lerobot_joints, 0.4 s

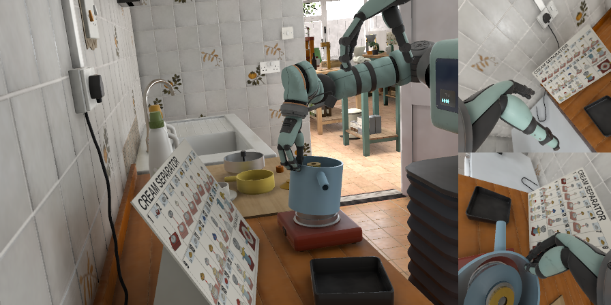R joints 77 23 -55 82 98 -104 65, 490 30 199, -23 -17 -96, 77 57 -28, 0, tips 14 32 104, 20 44 104, 4 43 105. L joints 78 93 -38 100 127 -108 64, 444 381 450, 0 0 -100, -100 0 0, 81, tips 13 10 103, 18 -89 104, 3 -90 105. Torso joints 376. Base. Camera 747 1065 502, -9 -97 -23, -99 12 -10
{"right_j1.pos": 77.5, "right_j2.pos": 23.2, "right_j3.pos": -55.3, "right_j4.pos": 81.9, "right_j5.pos": 97.8, "right_j6.pos": -104.3, "right_j7.pos": 64.5, "right_grip.pos": 0, "right_thumb_x.pos": 13.7, "right_thumb_y.pos": 32.0, "right_thumb_z.pos": 104.3, "right_index_x.pos": 20.0, "right_index_y.pos": 44.0, "right_index_z.pos": 104.4, "right_middle_x.pos": 4.1, "right_middle_y.pos": 42.7, "right_middle_z.pos": 105.2, "left_j1.pos": 78.4, "left_j2.pos": 93.2, "left_j3.pos": -38.4, "left_j4.pos": 100.3, "left_j5.pos": 126.7, "left_j6.pos": -107.9, "left_j7.pos": 64.3, "left_grip.pos": 100, "left_thumb_x.pos": 12.7, "left_thumb_y.pos": 10.3, "left_thumb_z.pos": 103.3, "left_index_x.pos": 17.8, "left_index_y.pos": -89.0, "left_index_z.pos": 104.3, "left_middle_x.pos": 3.5, "left_middle_y.pos": -89.5, "left_middle_z.pos": 105.3, "t1.pos": 375.7, "forward.pos": 0.0, "left.pos": 0.0, "turn_left.pos": 0.0}

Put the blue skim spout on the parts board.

{"right_j1.pos": 86.7, "right_j2.pos": 24.7, "right_j3.pos": -52.3, "right_j4.pos": 79.1, "right_j5.pos": 109.4, "right_j6.pos": -112.3, "right_j7.pos": 67.9, "right_grip.pos": 1, "right_thumb_x.pos": 12.0, "right_thumb_y.pos": 45.0, "right_thumb_z.pos": 99.3, "right_index_x.pos": 18.5, "right_index_y.pos": 40.1, "right_index_z.pos": 103.0, "right_middle_x.pos": 4.2, "right_middle_y.pos": 36.4, "right_middle_z.pos": 101.2, "left_j1.pos": 78.0, "left_j2.pos": 93.3, "left_j3.pos": -38.3, "left_j4.pos": 100.5, "left_j5.pos": 126.5, "left_j6.pos": -107.5, "left_j7.pos": 64.2, "left_grip.pos": 100, "left_thumb_x.pos": 12.7, "left_thumb_y.pos": 10.3, "left_thumb_z.pos": 103.3, "left_index_x.pos": 17.8, "left_index_y.pos": -89.0, "left_index_z.pos": 104.3, "left_middle_x.pos": 3.5, "left_middle_y.pos": -89.5, "left_middle_z.pos": 105.3, "t1.pos": 377.2, "forward.pos": 0.1, "left.pos": 0.1, "turn_left.pos": 0.0}
